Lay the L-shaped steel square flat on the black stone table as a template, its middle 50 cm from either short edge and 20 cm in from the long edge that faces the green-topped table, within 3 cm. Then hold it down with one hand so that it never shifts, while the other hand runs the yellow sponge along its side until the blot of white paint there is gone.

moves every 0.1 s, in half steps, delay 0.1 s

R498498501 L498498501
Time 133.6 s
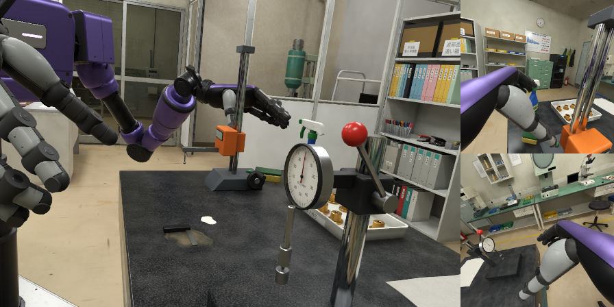C513 R454531360575565507504506400168t526482716i537682718m507683719r478684713l451681680e308519319 L530543543548562438412537469168t526518716i537318718m507317719r478316713l451319680e403595646

Ri499500500m500497500
Ri496500500m500466497r500482502l500496502
Ri493500499m501423474r501428488l503461511
Ri492500499m503406433r503397448l510407492
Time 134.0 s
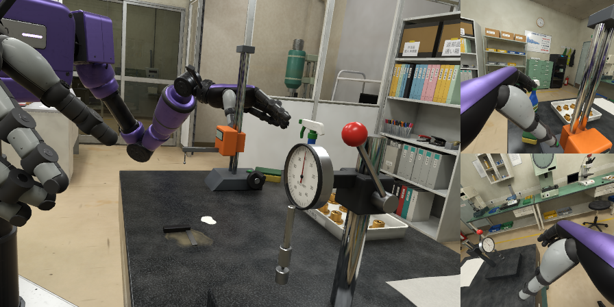C513 R454531360575565507504507400164t526482716i534682718m507661718r478672714l451677682e308519319 L530543543548562438412537469168t526518716i537318718m507317719r478316713l451319680e403595646

Ri494501499m503433425r504413407l513394443
Rm503472447r504461420l509433421
Rl502482438
Rm501498489l500501477
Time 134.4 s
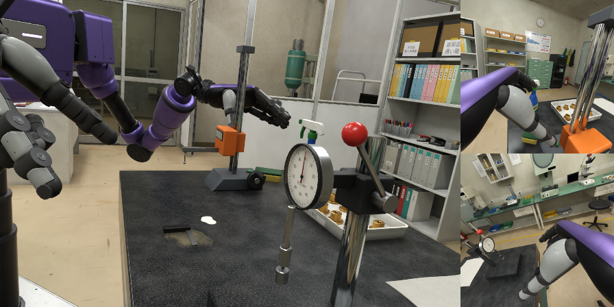C513 R454531360575565507504507400122t526481716i527683717m510576639r482570622l463565621e308519318 L530543543548562438412537469168t526518716i537318718m507317719r478316713l451319680e403595646

Rm500500492r500500497l500503492
R499500507498500501500t500505501i499488502l501502495
R508512529497496508500t500512501i499481502
R522526554495494518500t500512501i500483501l501500498
